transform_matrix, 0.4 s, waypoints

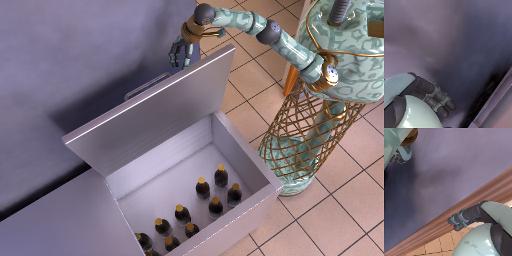R 330 11 1452, 0 0 -100, 100 0 0, 81, tips 13 -10 103, 18 89 104, 3 90 105. L 522 241 1312, 7 59 -81, -76 55 34, 29, tips 13 -20 104, 18 -61 105, 4 -61 105. Camera 288 858 2104, 16 -45 -88, -97 -21 -8
right matrix: -0.001 1.000 0.000 0.330 1.000 0.001 0.000 0.011 0.000 0.000 -1.000 1.452; gripper: 0.081; thumb: 0.013 -0.010 0.103; index: 0.018 0.089 0.104; middle: 0.003 0.090 0.105
left matrix: -0.643 -0.763 0.071 0.522 -0.591 0.553 0.587 0.241 -0.487 0.336 -0.806 1.312; gripper: 0.029; thumb: 0.013 -0.020 0.104; index: 0.018 -0.061 0.105; middle: 0.004 -0.061 0.105

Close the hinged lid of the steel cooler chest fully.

right matrix: 0.001 1.000 0.000 0.329 1.000 -0.001 0.002 0.010 0.002 0.000 -1.000 1.452
left matrix: -0.650 -0.750 0.124 0.533 -0.540 0.571 0.618 0.245 -0.534 0.335 -0.776 1.315; gripper: 0.037; thumb: 0.011 -0.011 0.105; middle: 0.004 -0.061 0.106
